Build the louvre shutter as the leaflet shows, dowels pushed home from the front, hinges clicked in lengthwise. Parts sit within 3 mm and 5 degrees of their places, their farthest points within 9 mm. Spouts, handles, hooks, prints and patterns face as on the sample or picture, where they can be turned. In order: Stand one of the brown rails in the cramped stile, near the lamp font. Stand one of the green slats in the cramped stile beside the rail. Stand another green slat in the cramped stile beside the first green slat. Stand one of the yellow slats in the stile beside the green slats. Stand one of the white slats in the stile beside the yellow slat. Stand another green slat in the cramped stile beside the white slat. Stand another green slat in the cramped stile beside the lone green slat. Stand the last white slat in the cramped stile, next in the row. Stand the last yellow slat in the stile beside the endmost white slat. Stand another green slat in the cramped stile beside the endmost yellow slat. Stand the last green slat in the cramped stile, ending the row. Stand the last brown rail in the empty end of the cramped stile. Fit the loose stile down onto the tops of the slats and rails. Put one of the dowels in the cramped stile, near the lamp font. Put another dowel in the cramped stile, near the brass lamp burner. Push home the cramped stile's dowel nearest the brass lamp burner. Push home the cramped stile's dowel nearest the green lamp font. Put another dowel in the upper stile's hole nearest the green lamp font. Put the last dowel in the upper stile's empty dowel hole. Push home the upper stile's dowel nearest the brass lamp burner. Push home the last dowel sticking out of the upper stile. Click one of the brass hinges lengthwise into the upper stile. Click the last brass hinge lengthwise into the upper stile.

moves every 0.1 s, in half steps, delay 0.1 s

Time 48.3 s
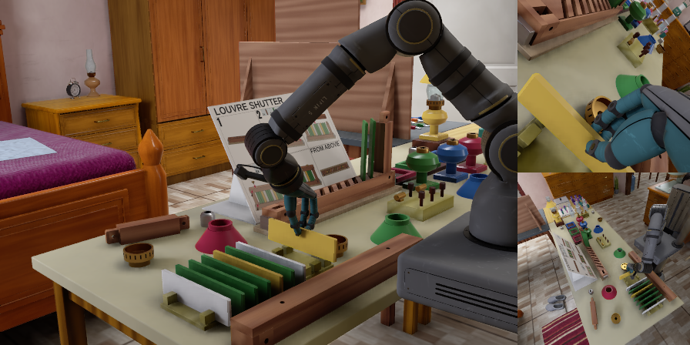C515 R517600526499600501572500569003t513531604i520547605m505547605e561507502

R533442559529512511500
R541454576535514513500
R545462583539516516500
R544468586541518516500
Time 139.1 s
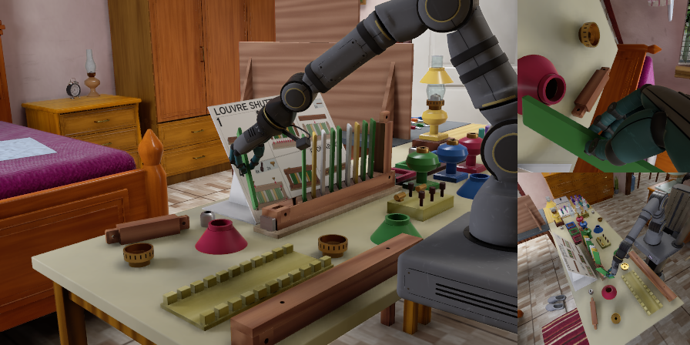C515 R492577561496576565402511481002t513531605i520546606m505546606e577497505

R570498563539516516500e475504421
R578496566541516516500e470510433
R586498570541520516500e469516449
R588504565539518516500
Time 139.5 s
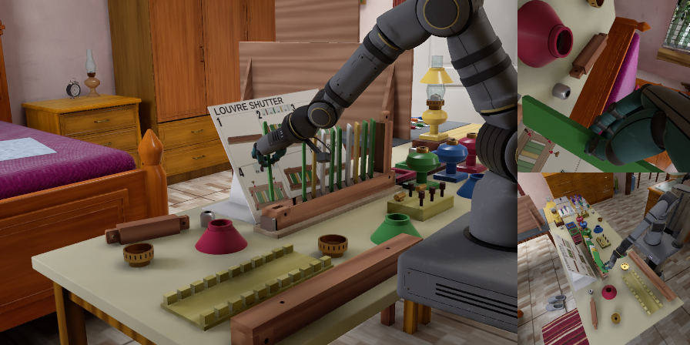C515 R504577571496559580400505492002t513531605i520546606m505546606e574497493

R581512556535516513500
R561520540527512511500
R538526524518508506500
R517520512
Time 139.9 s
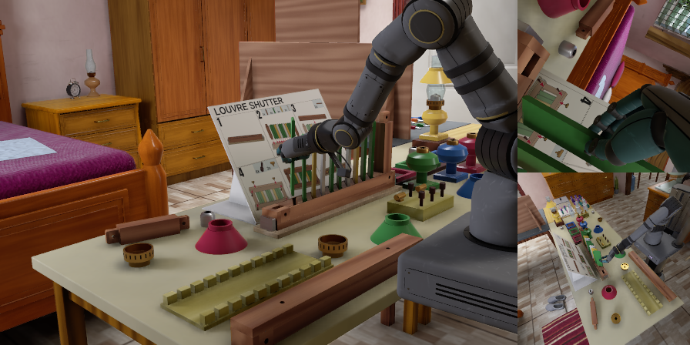C515 R517579580499543591400498500002t513531605i520546606m505546606e567501488

hold
hold
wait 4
R500502502
hold
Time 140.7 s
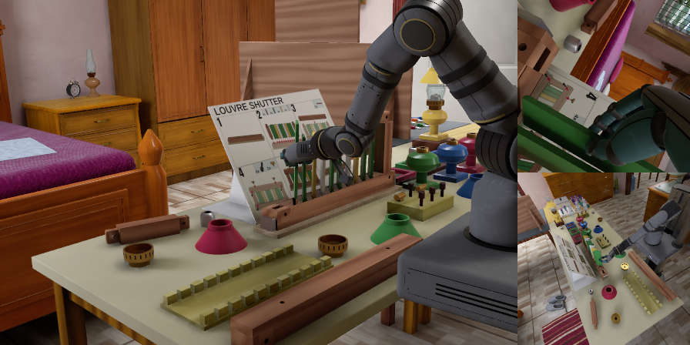C515 R518581581500541591400497502002t513531605i520546606m505546606e564504488

hold
R500500500
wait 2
R500500500
R498504500498498500500
R498508500
R498512502498498500500
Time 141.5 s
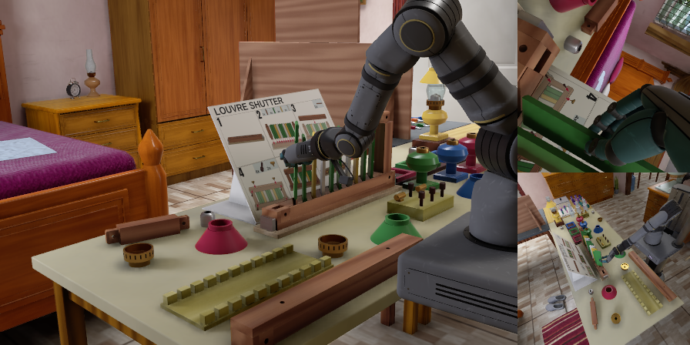C515 R518581581500541591400497501002t513531605i520546606m505546606e564504488

R500518502498498500500
R500524502496498500500i498492497m500495498
R502530502
R502536502498498500500
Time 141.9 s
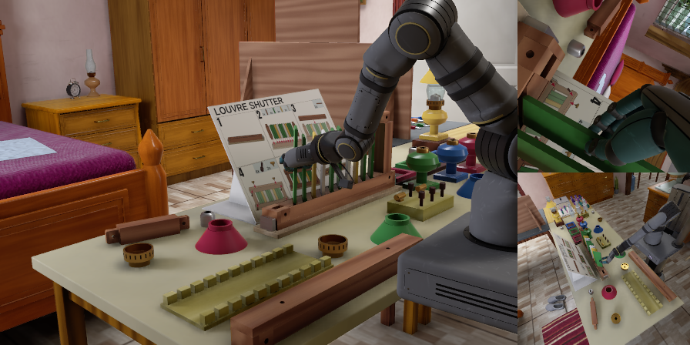C515 R518584581499542591400498500002t513531605i520546606m505546606e562505489

R500532502
hold
hold
hold
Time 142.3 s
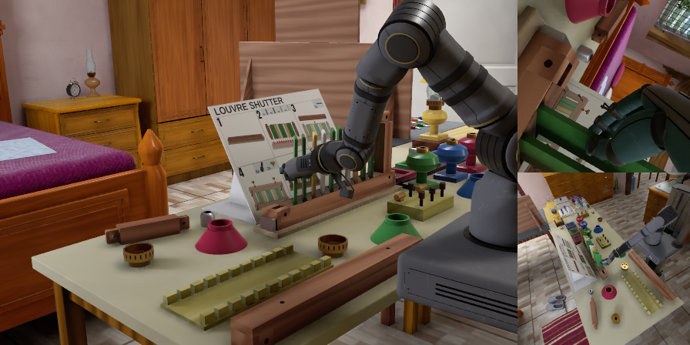C515 R518589581498543590400498499002t513531605i520546606m505546606e558508490

Rt501512496i499493497
Rt501506499i499497499m500497499
Rt500499500i500501500m500501500
hold
Rt500499500i500502500m500502500
Rt500498500i500502500m500502500
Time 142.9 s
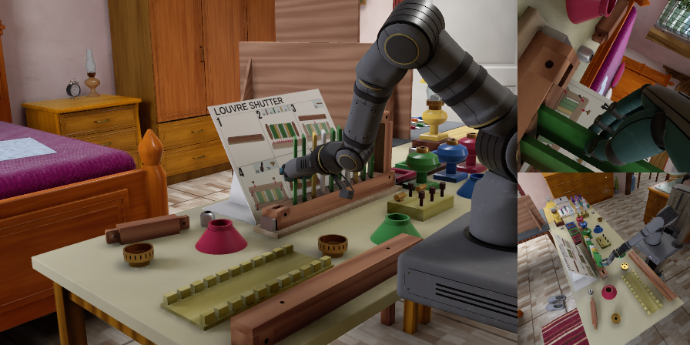C515 R518589581498543590400498499005t513529605i520548606m505548606e558509490

Rt500497500i500503500m500503500
Rt500496499i500505499m500505499
Rt500498499i500504499m500504499
Ri500502500
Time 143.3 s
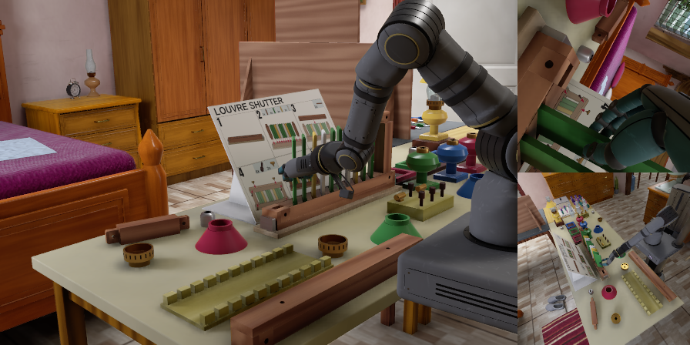C515 R518589581498543590400498499012t513527605i520551605m505551606e558508490

hold
R502500500
Rm500499500
R503494490
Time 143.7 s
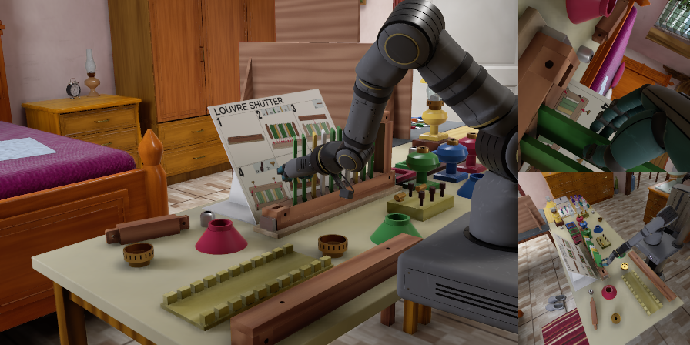C515 R518589581498543590400498499014t513526604i520552606m505553605e558508490

R500488476t500499500i500501500m500501500
R495484463494502503500t500494500i500506500m500506500
R490484461485506507500t500488500i500512500m500512500
R481490468475510514500t500486500i500513500m500513500
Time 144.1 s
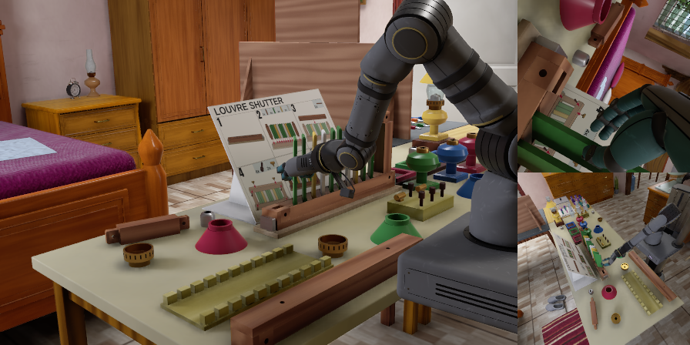C515 R517588576498544590400497500019t513524604i520555606m505555605e561506488

R474498477468514519500t500490500
R467504487464516521500
R463506492462516523500
R460506494460516522500
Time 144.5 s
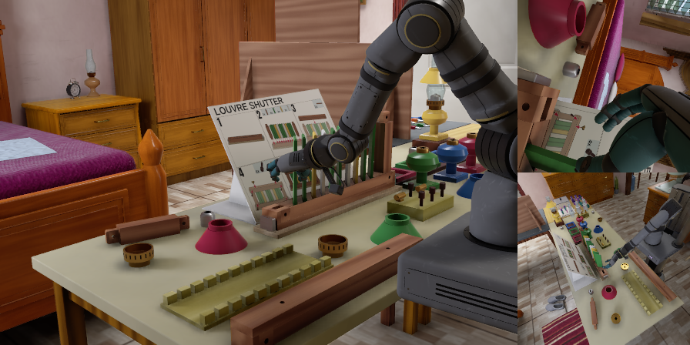C515 R513588572500560580401487509041t513512604i520566606m505567605e565503488

R460506496460516524500
R458506498462516523500
R458506498462516523500
R456506500462516523500
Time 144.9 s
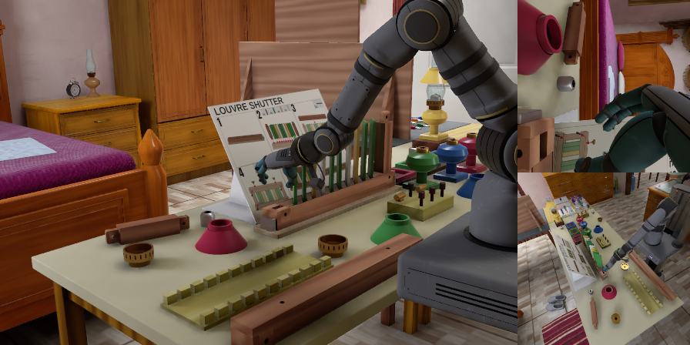C515 R506590571497577564405477523042t513512604i520566606m505567605e566502492

R454506500460516524500
R452508502462516525500
R451508503462516523500
R449508505462516523500
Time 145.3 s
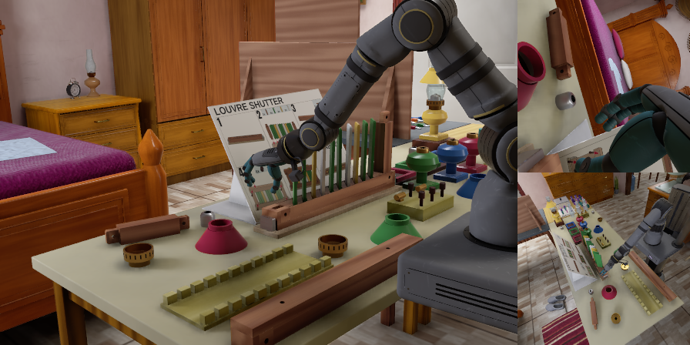C515 R497591570491589545412471539042t513512604i520566606m505567605e566503498

R449508507460514522500
R447508507460516524500
R445508509462516525500
R443508509462516525500
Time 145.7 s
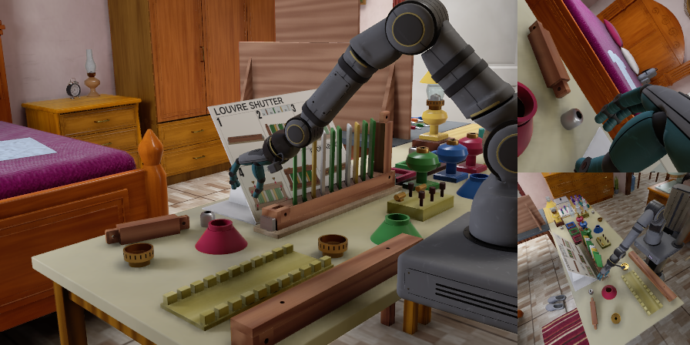C515 R488593570482595525421471554042t513512604i520566606m505567605e565505507

R441510511462516525500
R441510513462516523500
R439510512462516523500
R436510514462516525500
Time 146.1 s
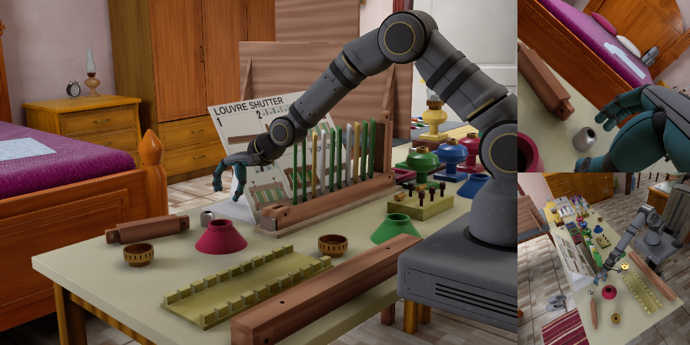C515 R477595572470595506431474567042t513512604i520566606m505567605e564510517

R436512514462516525500
R434512516462516525500
R432512518462516525500
R428512519462516525500
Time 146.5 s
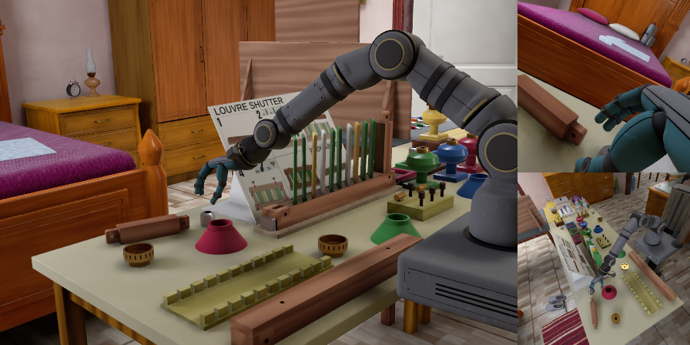C515 R465597573457589488441482579042t513512604i520566606m505567605e562519526

R428512519462516525500
R428516517464514523500
R434520518466514521500
R448528515472512517500
